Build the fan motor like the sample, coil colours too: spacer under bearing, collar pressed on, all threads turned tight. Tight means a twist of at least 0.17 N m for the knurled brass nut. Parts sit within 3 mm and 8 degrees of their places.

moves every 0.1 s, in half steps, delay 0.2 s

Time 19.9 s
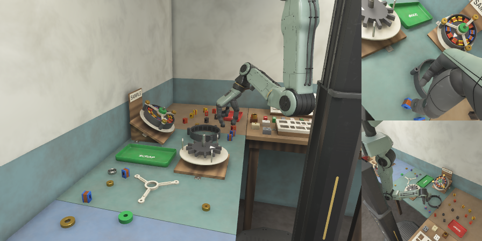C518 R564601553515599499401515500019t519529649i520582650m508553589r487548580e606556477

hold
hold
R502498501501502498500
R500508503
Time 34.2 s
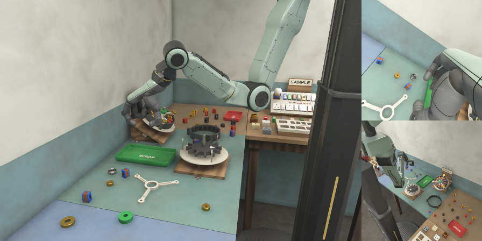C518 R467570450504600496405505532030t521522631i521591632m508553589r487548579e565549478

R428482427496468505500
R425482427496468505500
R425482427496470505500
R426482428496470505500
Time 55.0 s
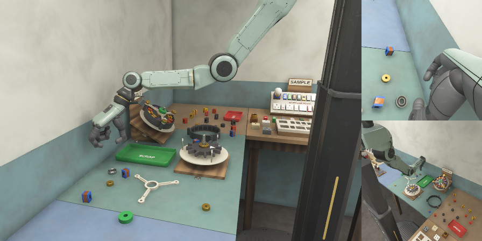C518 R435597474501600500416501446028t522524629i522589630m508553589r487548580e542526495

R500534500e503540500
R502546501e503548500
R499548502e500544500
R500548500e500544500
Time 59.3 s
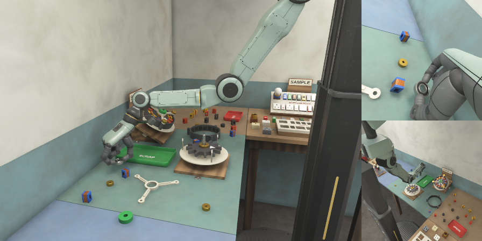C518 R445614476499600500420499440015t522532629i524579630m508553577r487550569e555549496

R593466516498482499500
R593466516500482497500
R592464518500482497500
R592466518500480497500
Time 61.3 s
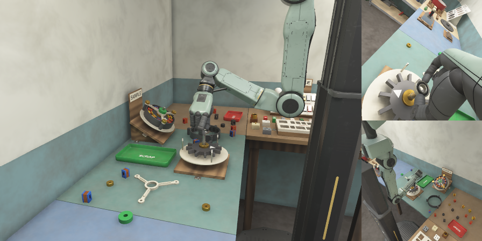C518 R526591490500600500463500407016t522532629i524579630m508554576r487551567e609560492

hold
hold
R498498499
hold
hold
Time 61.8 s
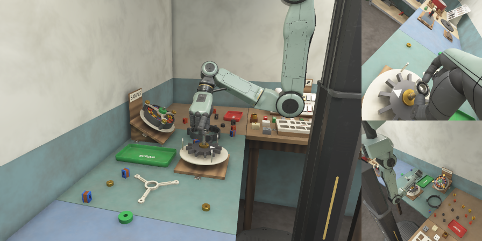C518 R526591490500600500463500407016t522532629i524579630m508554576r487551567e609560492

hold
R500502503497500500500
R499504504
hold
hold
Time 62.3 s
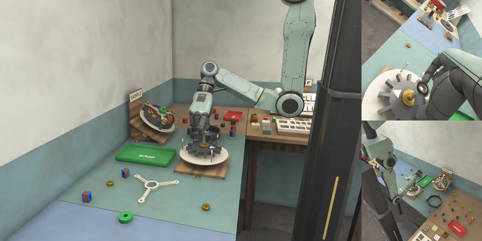C518 R526591490500600499463499407016t522532629i524579630m508554576r487551567e609560492

hold
R500502500499500502500
R500504500
R500508500
R500512500
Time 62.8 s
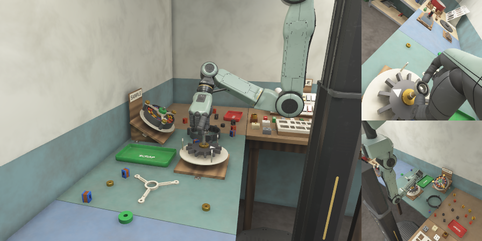C518 R525592490499600498463498407016t522532629i524579630m508554576r487551567e609560492

R500518500
R500524500
R500526500
R500524500
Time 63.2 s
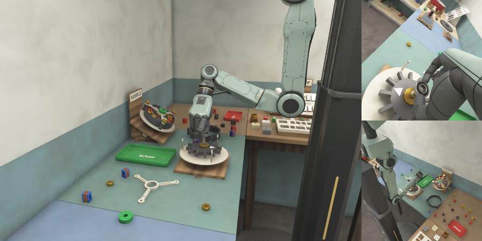C518 R525595490499600498463498407016t522532629i524579630m508554576r487551567e610560491

R500518500
R500512500
R500510500
R500508500
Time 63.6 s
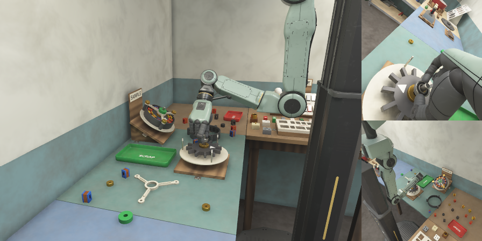C518 R525600490499600498463498407016t522532629i524579630m508554576r487551567e611560491

R500506500
R500508500
hold
hold
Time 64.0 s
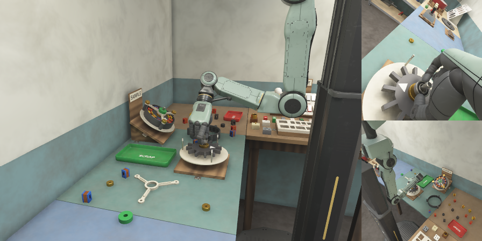C518 R525601490499600498463498407016t522532628i524580630m508554576r487551567e611560491

hold
R500500500
hold
hold
hold
R500500500
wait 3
Rt501505498i501493497
R500502500t500502499i500498499
R500504500t500499500i500501500
R501504498
R501504498t500498500
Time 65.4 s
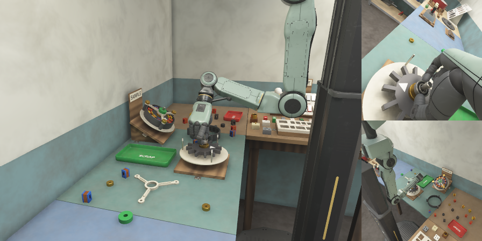C518 R525602491499600498463498407016t522532628i523581630m508554576r487551567e611560491

Ri500501500
Rt500496500i500503500
Rt500494500i499506500m500499504r500499504
Rt500496500i499504500m500498508r500499506
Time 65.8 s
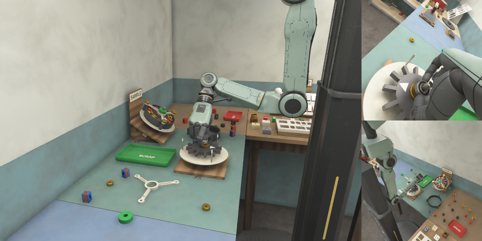C518 R525602490499600498463498407020t522529628i524582630m508554576r487551567e611560491

Rt500499500m500498509r500499508
Rm500500504r500499507
Rm500500504r500499506
R500498500m500500504r500499504
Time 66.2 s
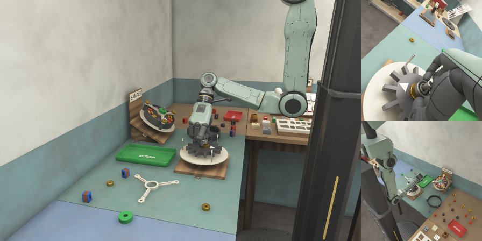C518 R525602490499600498463498407024t522526628i523586630m508552585r487550576e611560491

R500490500m500501505
R500484500
R500482500
R500484500
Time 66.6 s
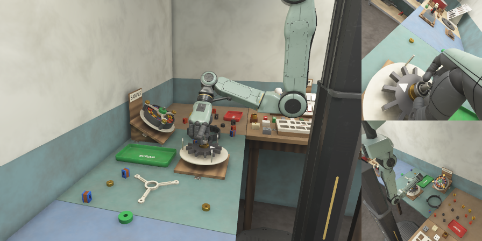C518 R525600490499600498463498407025t522526628i523586630m508553589r487549579e611560491

R500490500m500499500
hold
hold
hold
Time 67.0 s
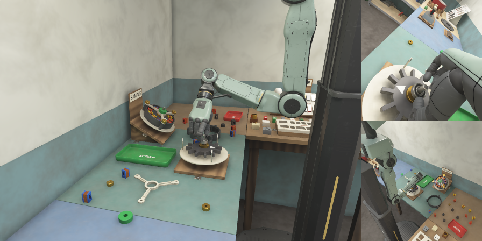C518 R525598490499600498463498407024t522526628i523586630m508552590r487549579e610560491

Rt500504500i500497500
Rt500507500i500493500
Rt500510500i501490500
Ri500497500
Rt500499499i500499499m500500499
Rt500494500i500499500m500501500
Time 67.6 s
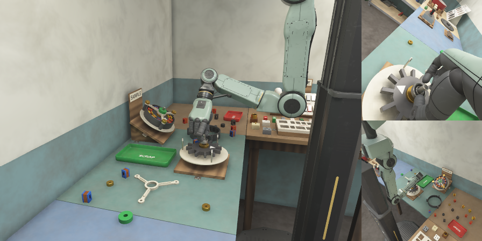C518 R525598490499600498463498407012t522534629i523578630m508552590r487549579e610560491

Rt500498501i501496501
Rt500502501i500496501
Rt500504500i500497500
Rt500505500
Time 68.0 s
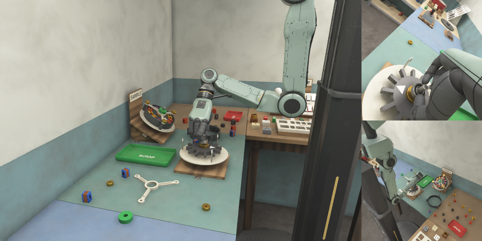C518 R525598490499600498463498407014t522532629i524576631m508553590r487549579e610560491

hold
Rt500500499
Rt500502498i501496498m500500498r500500499
Rt500499500i500499500m500499500r500500501
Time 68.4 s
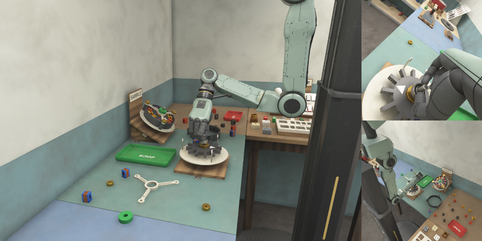C518 R525598490499600498463498407008t522537629i524575630m508553590r487549579e610560491

Rt500499500
Rt500503499i500497499m500500499r500500499
R500508500t500501500i500501500m500501500r500500499
R500518500t500502500i500499500
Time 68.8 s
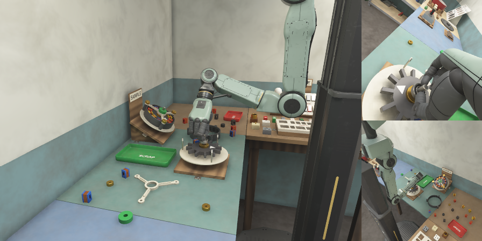C518 R525598490499600498463498407006t522537628i524573630m508552589r487549580e610560491

R500524500t500500501i500502501m500500501r500500501
R500530500i499503502
R500536500t500500502
R500540500t500499503i499504503
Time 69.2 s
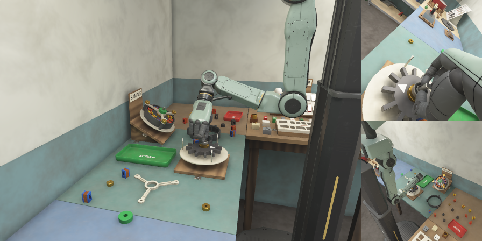C518 R525601490499600498463498407003t522540627i524572628m508553589r487549580e611560491

R500536500t500498504i499504504
R500536500t500500502i499501502r500500499
Rt500503501i500497501m500500496r500500496
Rt501506500i501494500
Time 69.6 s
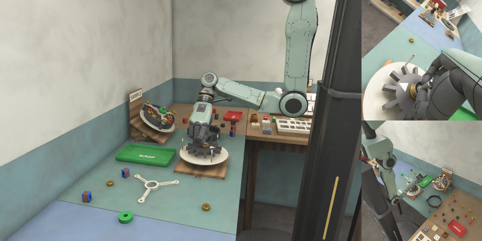C518 R525602491498600498463497407003t522540625i524573627m508553589r487549580e611560491

Rm500500496r500500496
Rm500500496r500500497
Rm500500496r500500497
R501526498m500500496r500501497
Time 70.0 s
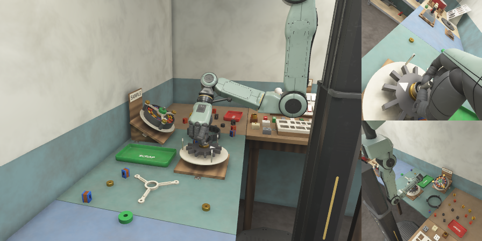C518 R525602491498600498463497407002t523541624i525571626m508553584r487549574e611560491

R501512498
R501502498m500500496r500501497
R501492498t501506499i500495500r500501497
R501480498500500500500t500505499i500497500m500500497r500501497
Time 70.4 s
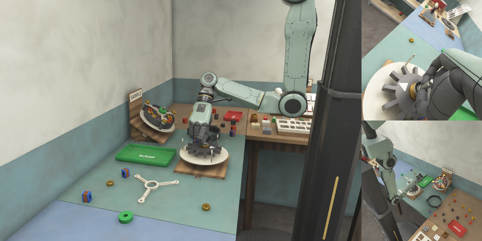C518 R525602491499600498463498407000t523542626i525570627m508553580r487550571e611560491

R500466500t500501500i500500501m500500497r500501497
R500462500t499498502i499503502m500501500r500501500
R500466500t500498501m500500505r500499504
R500478500m500499508r500498507
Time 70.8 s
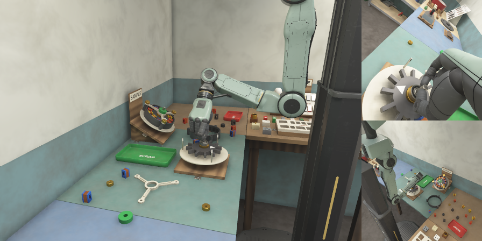C518 R526596490499600498463498407001t522542628i524571630m508553576r487551568e610560491

Rt500498500i500502500m500499511r500498509
Ri500502500m499500508r500499508
Rm500500503
Rm500501502
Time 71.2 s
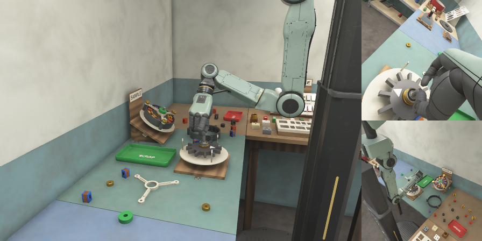C518 R526593490499600498463498407004t522540628i524573630m508552588r487549578e609560492

hold
R500500500t500499501i499501501
Rt501494507i498509510
Rt500478518i496527519
Rt499461519i496537516
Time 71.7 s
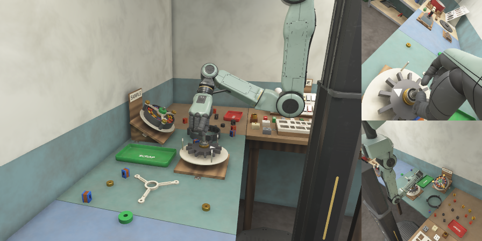C518 R526593490499600498463498407009t522537631i523577634m508553590r487549580e609560492

Rt500459511i499537506
Rt499474502i500520500
Rt498488498i501508499
Rt497494498i500503499
